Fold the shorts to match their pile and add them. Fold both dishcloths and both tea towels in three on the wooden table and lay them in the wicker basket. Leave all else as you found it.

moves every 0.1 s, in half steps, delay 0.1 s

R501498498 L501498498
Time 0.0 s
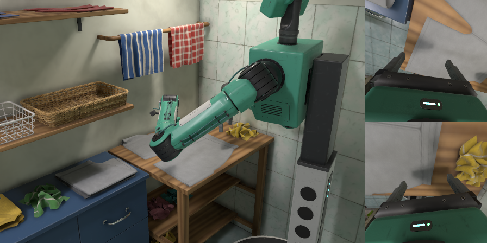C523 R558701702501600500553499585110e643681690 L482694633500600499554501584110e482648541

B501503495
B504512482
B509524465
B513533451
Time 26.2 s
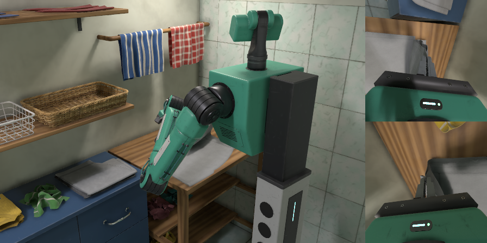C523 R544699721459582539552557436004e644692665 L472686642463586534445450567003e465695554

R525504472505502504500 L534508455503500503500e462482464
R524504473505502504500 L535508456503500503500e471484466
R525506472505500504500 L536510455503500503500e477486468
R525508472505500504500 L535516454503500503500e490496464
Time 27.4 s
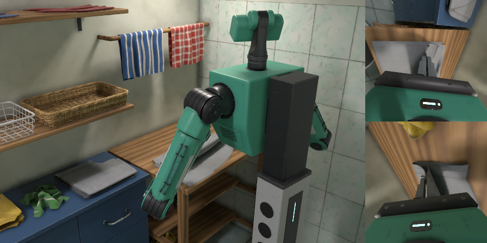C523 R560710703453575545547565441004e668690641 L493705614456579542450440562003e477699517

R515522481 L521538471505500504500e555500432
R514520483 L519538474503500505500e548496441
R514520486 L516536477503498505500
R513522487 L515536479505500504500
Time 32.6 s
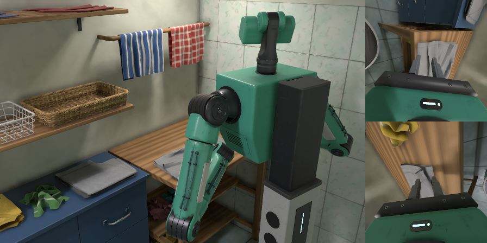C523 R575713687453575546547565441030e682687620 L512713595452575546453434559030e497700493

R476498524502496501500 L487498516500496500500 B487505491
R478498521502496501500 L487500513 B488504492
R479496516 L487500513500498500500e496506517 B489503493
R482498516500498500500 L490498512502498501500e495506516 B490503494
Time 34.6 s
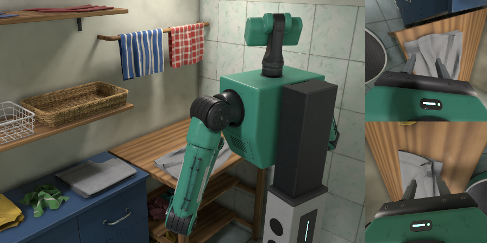C523 R565711689460585534578551464053e670685637 L508710606463584539474450583053e494705509

R476494501501474480500 L488496524483520499500
R477496502502474481506 L490496522482522501505
R479496501502474481500 L488496521482522501500e473494550
R480496499504474480506 L487496523483520499506e472492547
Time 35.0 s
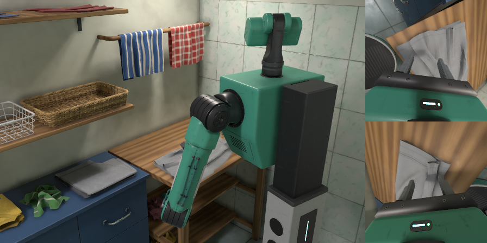C523 R560710690467590527590538481064e663683646 L505709611469589532488463592064e489704520

R482496501504474480500 L487498523483520499500
R483498502501474480504 L490498522483522499504
R484498500498472483500 L490498522484526497500
R484498500497472487504 L490498522485530496505
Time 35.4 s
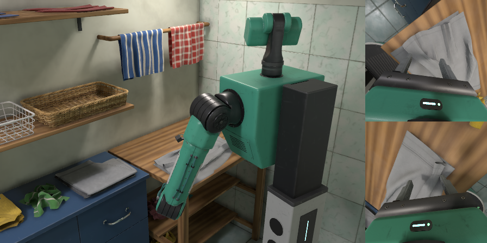C523 R556710691476595522597525501074e655680653 L502709617475593525505475597074e484702529

R484500500496472489500 L487500523487532494500
R484502500496472486505 L487504523488530493504
R484502500496472486500 L487506526489530494500
R484504500496472489504 L487506526488532496504
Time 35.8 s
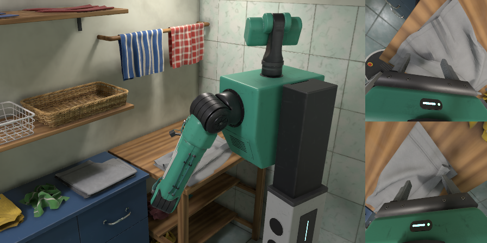C523 R552711691481597514596516521083e649677658 L500710623484597520527484595083e479700535

R486506499496472489500 L488508524487532494500e469480532
R487506500494472488504 L488508521487530494504
R489508501496472486500 L488510521487530494500
R489510501497472487505 L489512520487532494505e463474529
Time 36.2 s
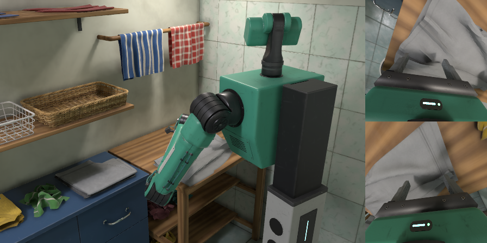C523 R549713692488599507591508541091e643675662 L497713628492599512548493587091e473696541

R490512500496472489500 L491514518488532493500e451464529
R493512499494472488504 L490514515488532493504e450460527
R496514499496472486500 L491516511487530494500e455460528
R497518497497474487500 L495520506488528496500e461464525
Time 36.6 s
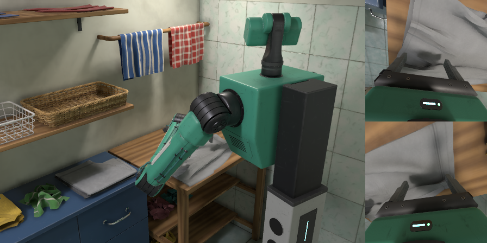C523 R548717692497600501580502560100e637672665 L495716632498600503568499573100e462687548

R500530497498484493500 L496532505494518498500e480482509
R501540498 L497540503498506499500
R501526498 L498526499
R500508497
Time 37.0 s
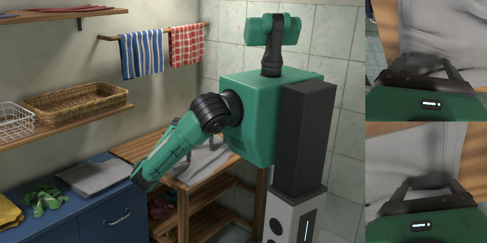C523 R548723692500600500576500565100e636673664 L494723633500600500574500568100e460686548

L500500497
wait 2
R501498498
R501500498 L501500498
hold
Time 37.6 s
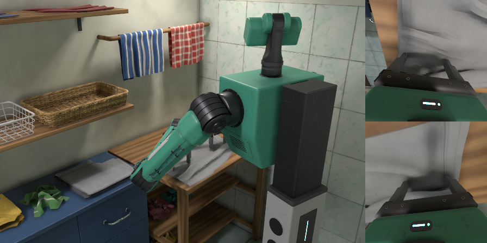C523 R547724692500600500576500565100e636674664 L494724633500600500574500568100e460686548

R501500498 L501500498
R501500498 L501500498
R501502498 L501502498
hold
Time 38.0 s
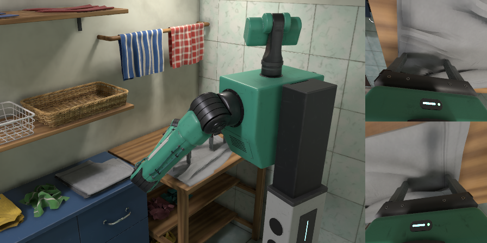C523 R548724692500600500576500565100e636674664 L494724633500600500574500568100e461686548

R500500497
R500500497 L500500497
R501502498
L500500500
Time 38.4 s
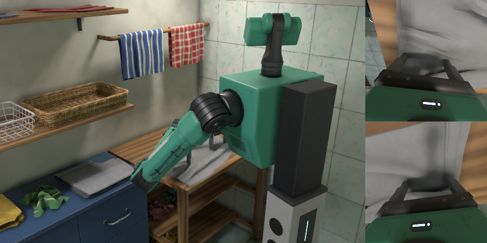C523 R547725692500600500576500565100e636674664 L494725632500600500574500568100e461686548

hold
L501498498
hold
R501498496 L502498494
